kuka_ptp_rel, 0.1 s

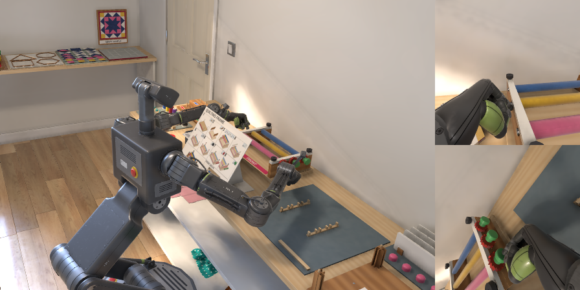R joints 53 64 -49 95 81 -41 115, 609 -277 889, 48 86 -17, 57 -46 -68, 0, tips 21 44 81, 17 49 125, 6 43 74, -10 40 66, -22 39 59. L joints 73 25 -56 51 86 -39 16, 745 126 895, 20 -65 -74, -96 1 -27, 0, tips 21 -44 80, 17 -47 124, 6 -43 74, -10 -40 66, -22 -38 60. Torso joints 279. Base. Camera -837 -1359 1857, 61 66 -44, 75 -65 6

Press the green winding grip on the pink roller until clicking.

R: PTP_REL {A1 0.07, A2 -0.08, A3 0.34, A4 -1.40, A5 1.60, A6 -0.26, A7 -2.10}
L: PTP_REL {A1 0.07, A2 -0.12, A3 0.09, A4 -0.31, A5 0.14, A6 -0.08, A7 -0.28}
